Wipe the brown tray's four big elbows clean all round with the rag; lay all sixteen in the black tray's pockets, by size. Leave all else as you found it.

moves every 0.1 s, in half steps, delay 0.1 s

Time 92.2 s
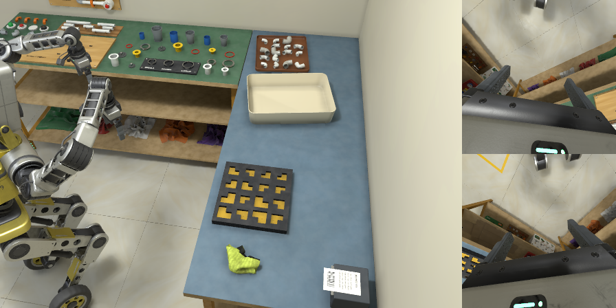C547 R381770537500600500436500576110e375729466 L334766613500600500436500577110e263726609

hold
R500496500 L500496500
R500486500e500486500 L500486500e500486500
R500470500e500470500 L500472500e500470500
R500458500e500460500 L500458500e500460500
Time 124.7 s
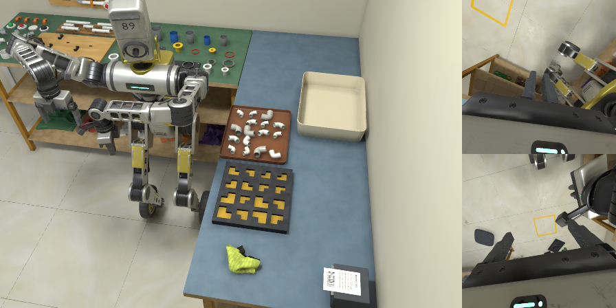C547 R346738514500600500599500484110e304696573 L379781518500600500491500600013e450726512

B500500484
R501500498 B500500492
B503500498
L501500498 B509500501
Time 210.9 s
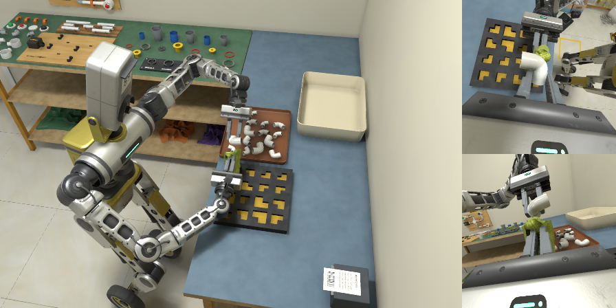C547 R497779513518479596598500482006e428791419 L498772524489577437403506524026e456746611

L500500500500500500500
hold
hold
hold
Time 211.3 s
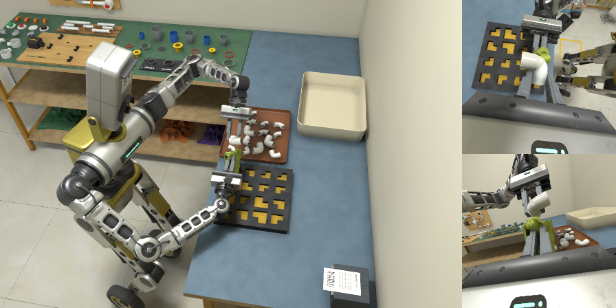C547 R497779513518479596598500482006e428791418 L498772524489577437403506524026e456746611

hold
R501500503 L499502497
R502500515 L496512476500502500500
R506498525498500499500 L493522458499506497500
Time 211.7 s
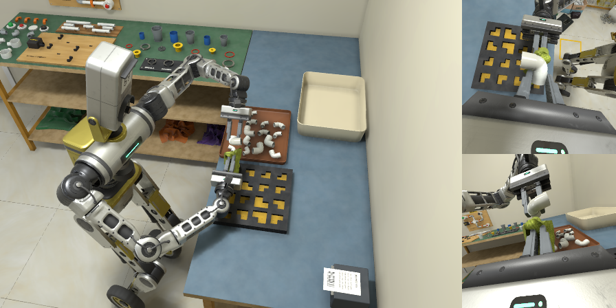C547 R497779514518479596598500482006e428791419 L497773522488577437403505525026e457745610

R506490506 L501518468496520483500
R508482479 L511508490496536469500
R511480474 L519504500498552457500
R517484480 L522502502505566447500
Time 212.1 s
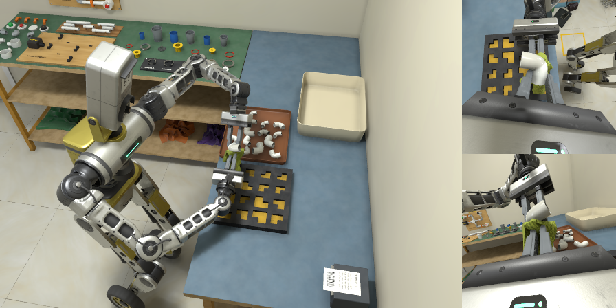C547 R499777512518480596598500482006e429789418 L499775518488578438416525547026e461744608

R515484483 L526498500508574441500
R511484483 L525496497510580442500e533476473
R508488484 L524492491513582445500
R506490487494500501500 L523488489514584447500
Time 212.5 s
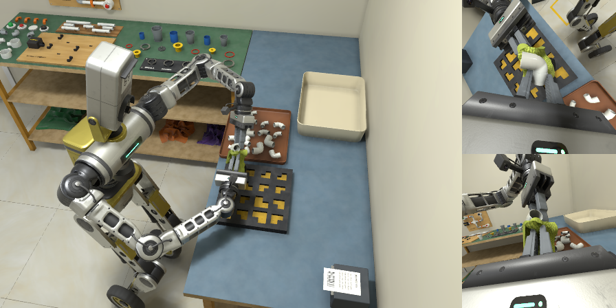C547 R501774509518480596598500482006e430786417 L504774518490586450471546584026e468740603

R505492489487500502500 L518490485512586451500
R506492490482500503500 L515490483511586455500
R504484493479500504500 L509490482511576462500
R500476496479500504500 L506492483512562472500e524476468
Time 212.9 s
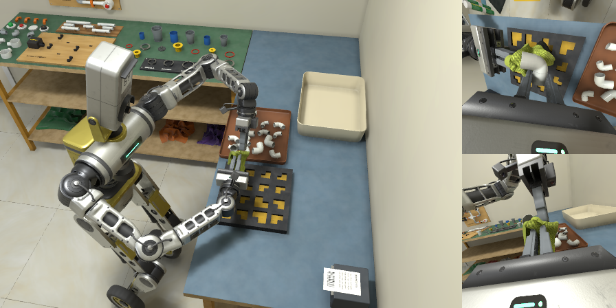C547 R502771506518492598598500482006e433779412 L507772514493593463539536584026e475736595

R497472501481500505500 L504496490513538482500
R496474502483500504500 L501498498513512494500
R492488502490500501500 L497502508507474507500
R485506502498500499500 L495504516504442517500
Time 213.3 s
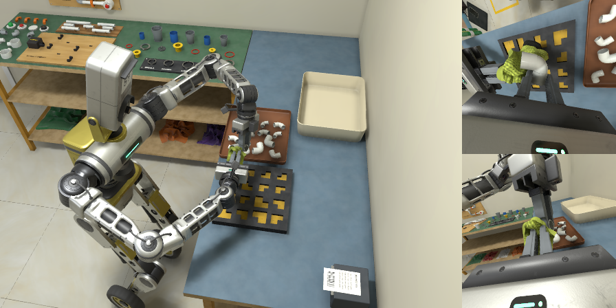C547 R501767506518504598598500482006e435769408 L508771514495596472549527583026e478733592

R486514501506500499500 L492506521501424524500
R489516498507498500500 L490506520499416528500
R494518499508498498500 L483506516498410529500
R496518502510500499500 L479506515497408531500
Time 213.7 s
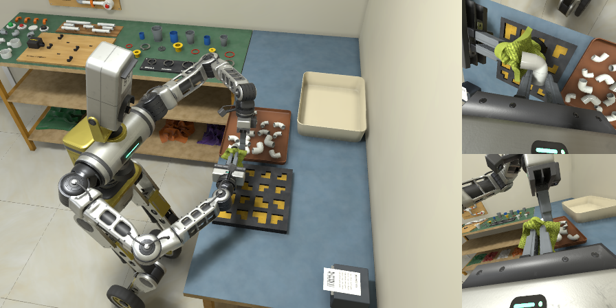C547 R499770506518499598598500482006e432774408 L505773518494595469488530595026e474735596

R497514505511500497500 L477504511496408533500e474508526
R496510510511500497500 L475504506495408535500e475508525
R497508512510500499500 L473502502497408538500e478506520
R494506513507500500500 L472500499499408539500
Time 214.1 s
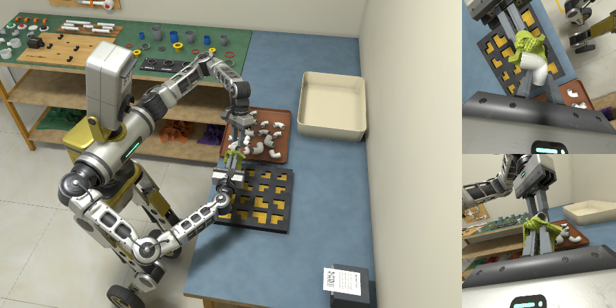C547 R498772507518491598598500482006e431780411 L500774520493593463425520563026e469737602

R488506512 L473496498503414537500
R479508511501500498500 L478496494505422534500
R473508509 L482496491505428529500
R470502507497500501500 L485494491508434526500
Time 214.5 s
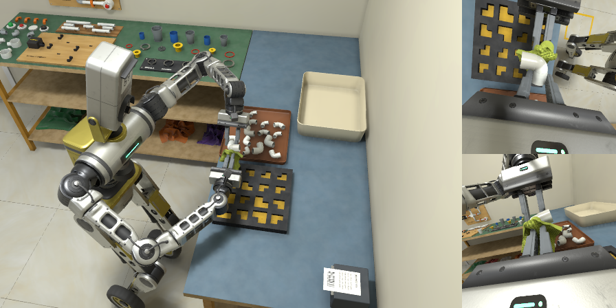C547 R494774510518490598598500482006e429783410 L495773519493592462401496509026e467738603

R477488502489500503500 L490494494511454516500
R487476499482500503500 L495496497516480505500
R498476496482498503500 L502500501515508495500
R509482496483498504500 L506500506512530488500
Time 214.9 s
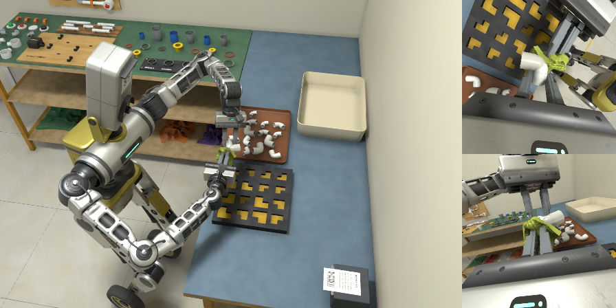C547 R491770510518500598598500482006e430774405 L494772518495595469401491491026e470735600

R519488495486500503500 L513502510509550485500
R524494496488500500500 L517502511506562483500e508492491
R519498495490500501500 L519502507505574480500e508490491
R512500496487500502500 L522500506506582478500e511488486
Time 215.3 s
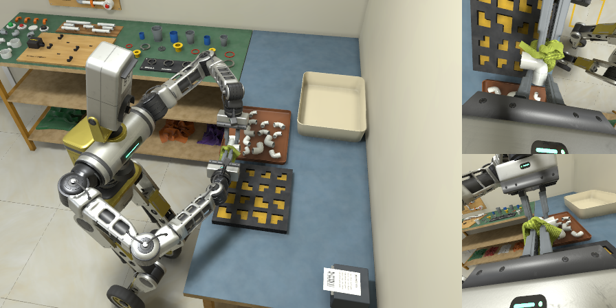C547 R495769509517510598598500483006e434766405 L497772520495597477406504534026e472733598

R503500495485500502500e509454494 L526498504508592479500
R497498493485500502500 L528496501508596479500
R501494494486502503500 L524496496509590482500
R509492494486502503500 L519496493508580486500
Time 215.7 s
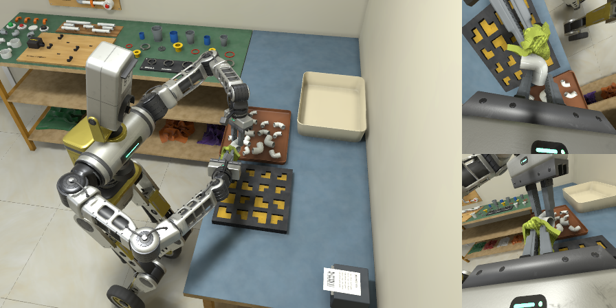C547 R496768507518521596598500482006e435757403 L503772520497599486449511585026e476731593

R517494499486500503500 L517496487509574489500
R521496504486498503500 L517498487511574490500
R518492504483500501500 L514498485512574491500e519480465
R513486506480502502500 L511496486515566495500e519480465
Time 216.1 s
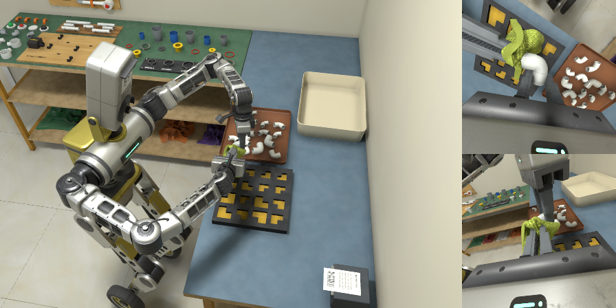C547 R499767507516531593598500483006e438748406 L506771518499600495502505600026e480728586

R506484506479500504500 L503494495517528496500
R499488506483500504500 L498496503514490497500
R497494505490500501500 L497498505507482497500
L499498502503492499500
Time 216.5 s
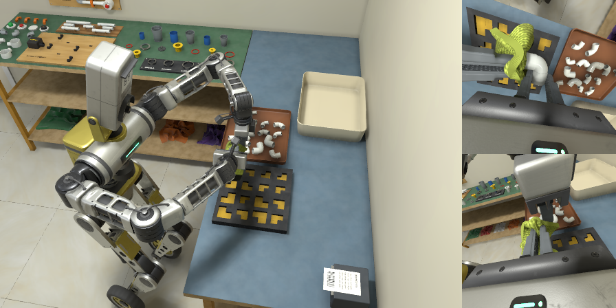C547 R500764508516543589598500482006e439738409 L507770517501600504509496600026e482726582

L500500500
hold
hold
hold
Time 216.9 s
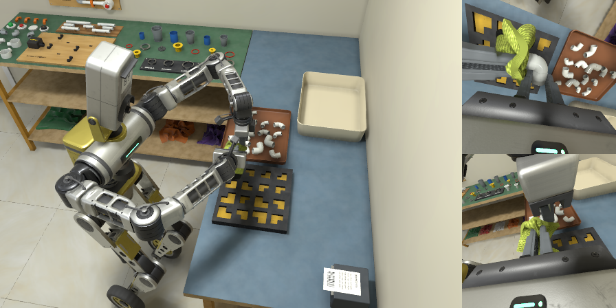C547 R500764508516543589598500482006e439738409 L507770517501600505508495600026e483726582

hold
hold
R498496518 L499500502500488500500
R497494536 L497500505498474499500
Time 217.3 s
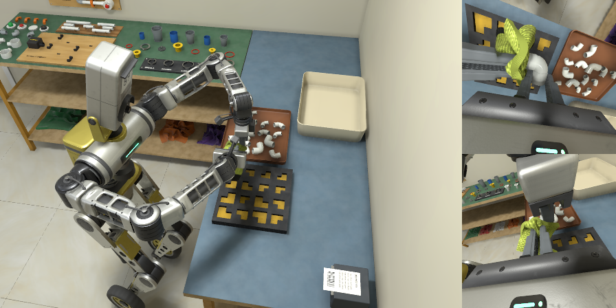C547 R500764509516543589598500482006e439738410 L507770518501600505505494600026e482726582

R492498547504500500500 L491500506494460499500
R484506549510500499500 L485498505491446499500
R472510530511500497500 L482498506492432502500
R462510505508500498500 L483500508492428502500e484500523
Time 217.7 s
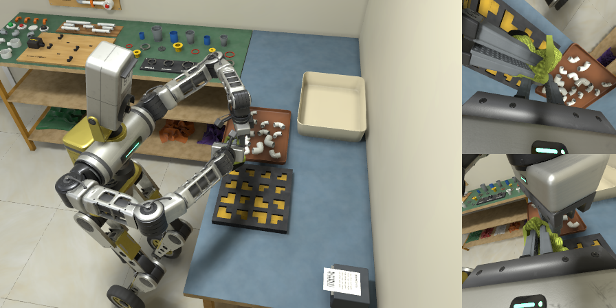C547 R496764517517538591598500482006e441739412 L504771520500600501467499594026e480727586

R473510483507500500500 L487500506494446501500
R492506471 L492500502494472501500
R510500464503500499500 L500500500497498501500
R518496464503500499500 L503502507499512502500
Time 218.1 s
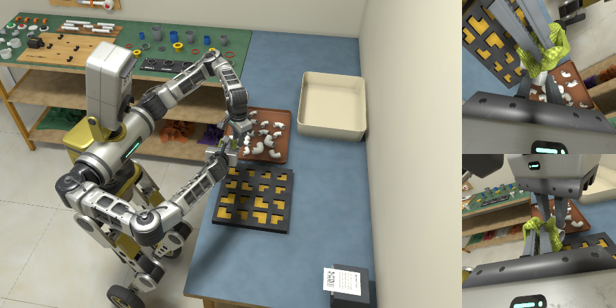C547 R494765512517535592598500482006e438743406 L503771521500600497445502584026e478727589

R510500461510500499500 L505512538499512502500
R501510463521500496500 L507524577500504500500
R501530491537498493500 L502536603500496500500
R505546519547498492500 L498540614503492499500
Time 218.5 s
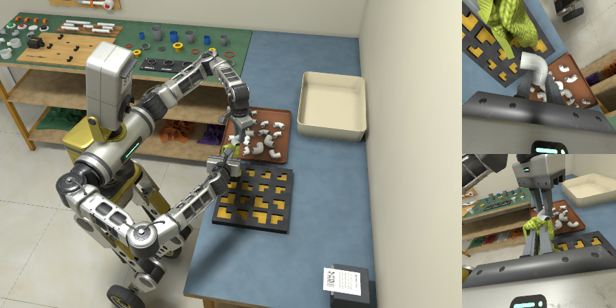C547 R495767506517519597598500483006e434758403 L504776534499600497448503586026e471735599

R509554531552500492500e476660554 L495542619503492499500
R508550529550502491500 L495542619503492499500
R505540519537502493500 L495542619502492501500
R503526511524500496500 L495542619502492501500
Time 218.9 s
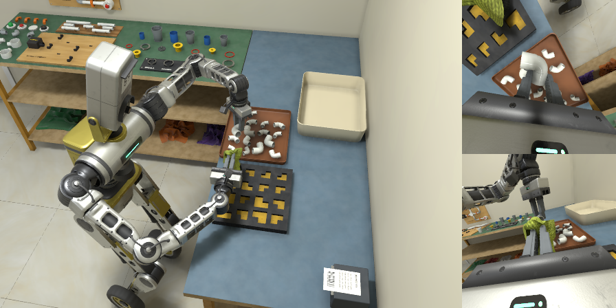C547 R496778512518485597598500482006e429787415 L503785560500600497443502582026e454747612

R501512506511500497500 L495542619503492499500e424548528
L495542619504490500500e428546521
L494542616503490499500e438538513
R500500500500500500500 L493544613503492499500e442520511
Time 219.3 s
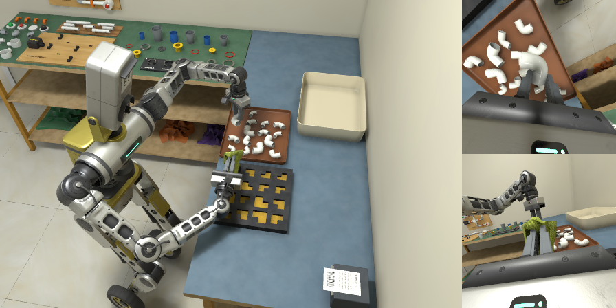C547 R497779512517480596598500482006e428791418 L502794586500600499438501578026e439756617

L497552597503494499500e455508508
L498558572503496499500e466502505
L499562539
L501558514
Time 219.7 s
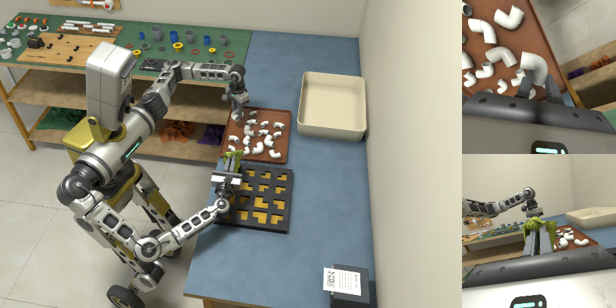C547 R497779512517480596598500482006e428790418 L501806602500600500435500576026e431757618

L502548501
L501538498500498500500
L501526498
L500516500500500500514
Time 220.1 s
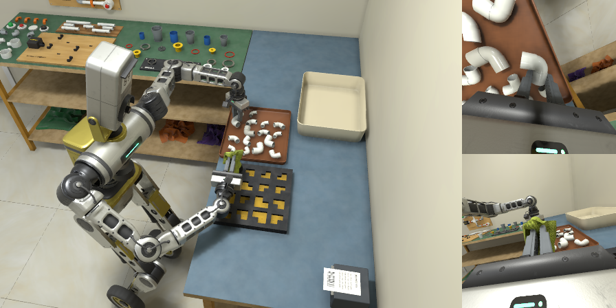C547 R497779512517480596598500482006e428790418 L501815602499600500435499576026e431757618

hold
hold
hold
hold
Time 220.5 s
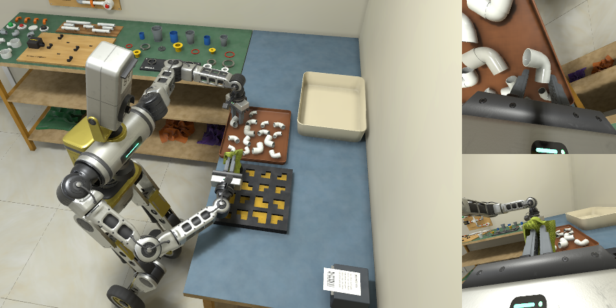C547 R497779512517480596598500482006e428790418 L501816602500600500435499576040e431757618

L500486500
L501470498e498508499
L503446495500494500500
L511432486500482500500
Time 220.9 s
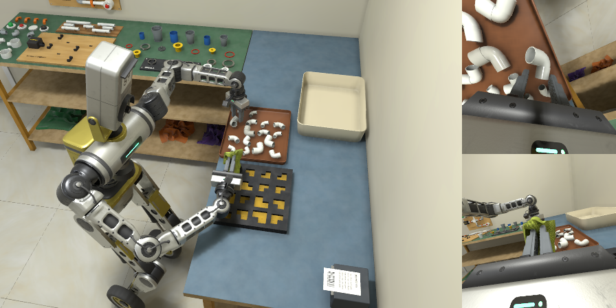C547 R497779512517480596598500482006e428790418 L501809602500600500434500575040e431758618

L529446461500452500500
L546476441500424500500
L549506436500420500500e565480486
L541526445500432500500
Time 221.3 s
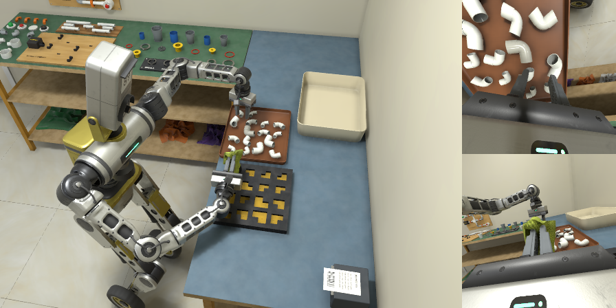C547 R497779512517480596598500482006e428790418 L509803591500600500407499538040e442753616

L524530468500458500500
L509526489500482500500
L501514498
hold
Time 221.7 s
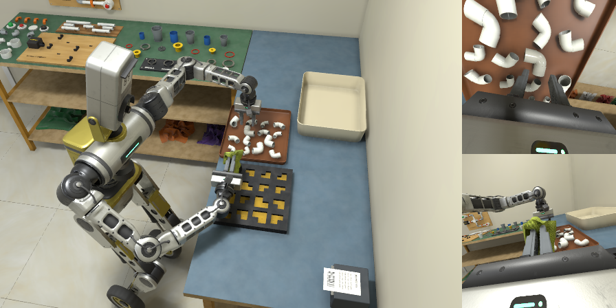C547 R497779512517480596598500482006e428790418 L512808587499600500402499519040e447751615

hold
hold
hold
hold
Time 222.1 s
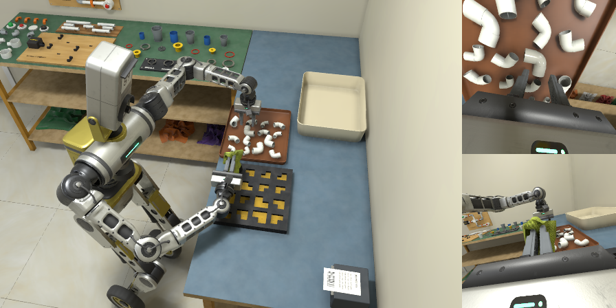C547 R497779512517480596598500482006e428790418 L512808587500600500402500519040e446751615

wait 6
L500514500
L500526500
L500532500
L500528500
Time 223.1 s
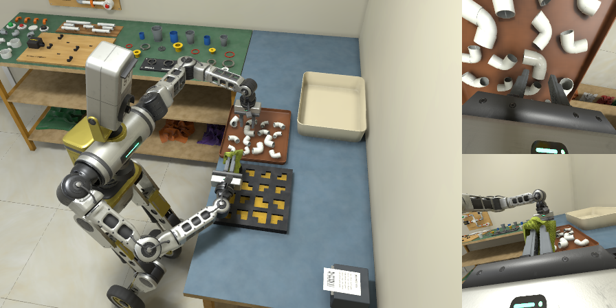C547 R497779512517480596598500482006e428790418 L512813587499600500402499519040e447751615

L500522500
L500514500
hold
L500502500498500499460
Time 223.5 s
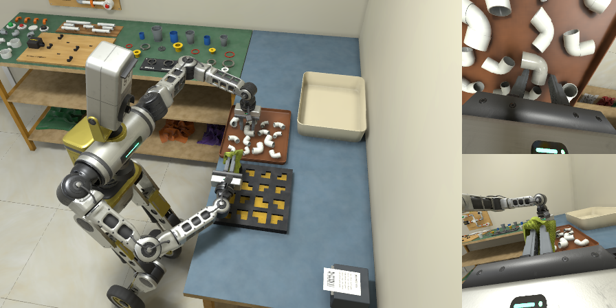C547 R497779512517480596598500482006e428790418 L512816587500600500402499519040e447751615

hold
L500500500500500500500
hold
L500498500
L499488502
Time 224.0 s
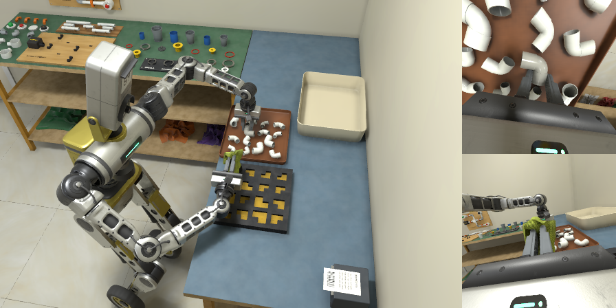C547 R497779512517480596598500482006e428790418 L512816587500600500402500519026e447751615

L500472500
L500450500
L499430494
L493420472492500502500
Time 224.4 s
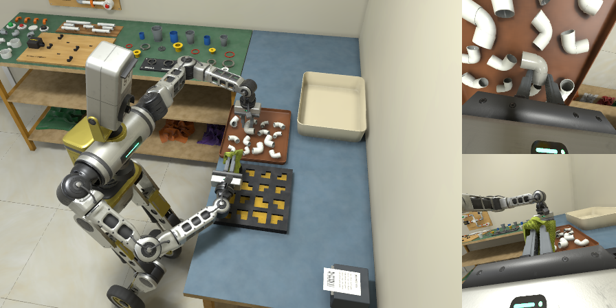C547 R497779512517480596598500482006e428790418 L512808587500600500402500519026e446751615

L487420445482502503500e507504497
L481432413472504504500e512502496
L474444390465504507500e515496495
R500500500 L471450379463504507500e519492493
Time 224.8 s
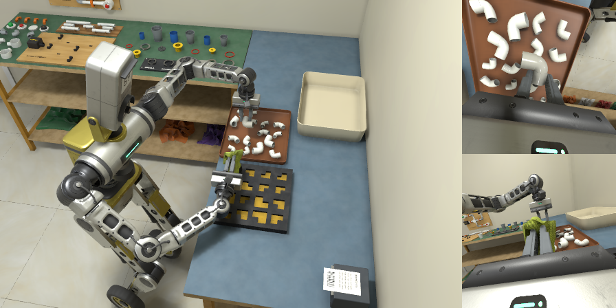C547 R497779512517480596598500482006e428791418 L509792572498599485402501521026e448751614

L472450377461504506500
L472450377459504505500
L471450379459504505500
L474452383461504506500
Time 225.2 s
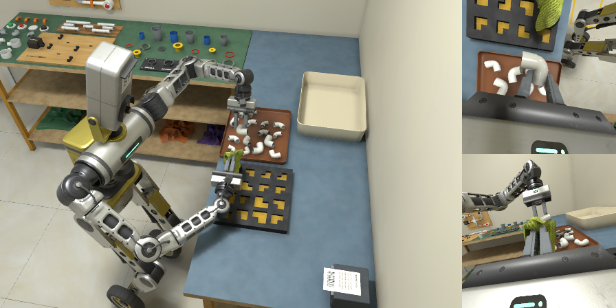C547 R497779512517480596598500482006e428791418 L503781546493590458403503523026e452748613

L476454391464502506500
L482464418472502504500
L488478448480500502500
L495490474490500501500
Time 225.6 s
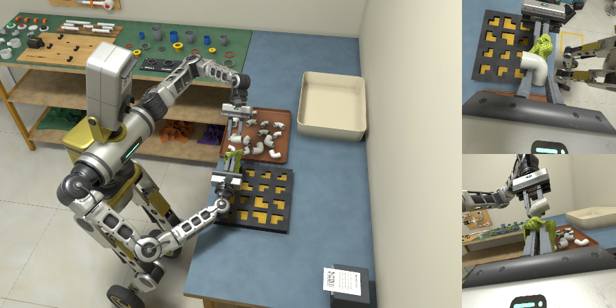C547 R497779512517480596598500482006e428791418 L498772527488578439403505525026e456746611

hold
hold
hold
hold
hold
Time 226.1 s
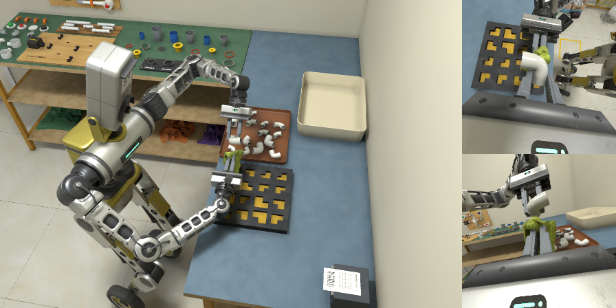C547 R497779512517480596598500482006e428791418 L497772525488577437403505524026e456746611

hold
R502500515 L497512475
R505498526 L493522454499502497500
R506490509 L500520465498518485500
R507484481 L509510489495536471500
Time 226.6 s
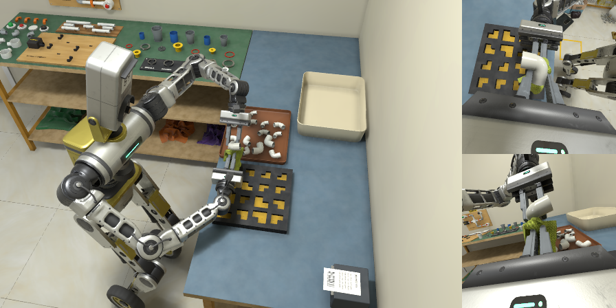C547 R498779515518480596598500482006e429790420 L497775518488577437405510530026e459744609

R511480474 L518502502498552457500
R515482479 L522502502504564448500
R515484483 L526498500507574443500e528476477
R513484482 L525496497510580442500
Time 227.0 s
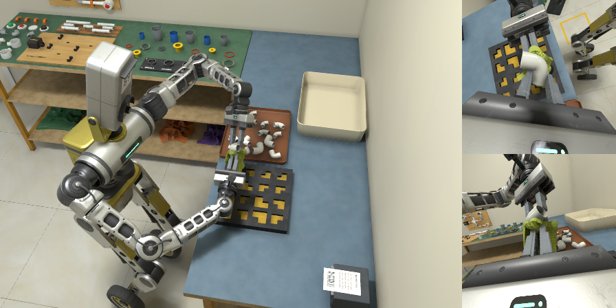C547 R500775510517480596598500482006e430788418 L501775518489581443437539567026e464742606

R509484485500500500500 L526492492514582443500
R506490487497500501500 L521492489514584447500
R505492489489500503500 L517490484513586452500
R505490491482500503500 L513490482511586455500e531470465
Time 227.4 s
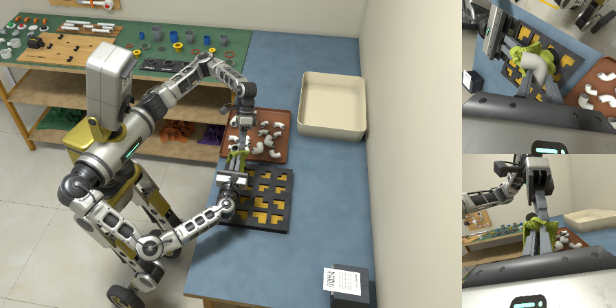C547 R502773507518483597598500482006e431784415 L506773516491590457505544590026e471736599

R504484493479500504500 L512490481511576462500
R500476496479500504500 L507494485513562471500
R497472501479500504500 L502496489513538482500
R495474504482500503500 L501498498511512493500
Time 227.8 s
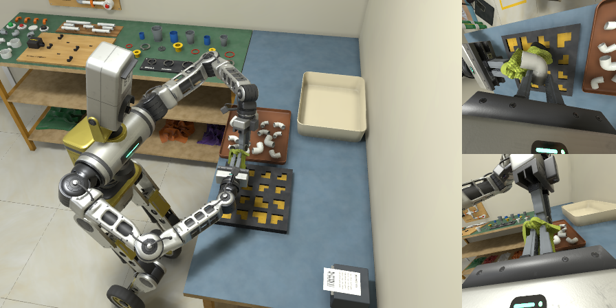C547 R502768506518499598598500482006e434773410 L508772513494595469553529580026e476731593

R489490503 L497500508507476507500
R486506501500500500500 L496504514504442517500
R488516500504500500500 L493506519501422524500
R491516499506500499500 L490506520499416528500
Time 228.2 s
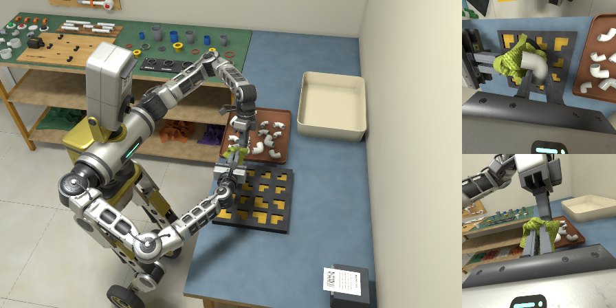C547 R500768506518502598598500482006e433771407 L507772516495596471520529593026e475731594

R494518501508500498500 L482506517498412529500e477506526
R496518502511500497500 L480506513497410531500
R497514505511500497500 L478504510496408533500
R496512510510500499500 L474504508494408536500
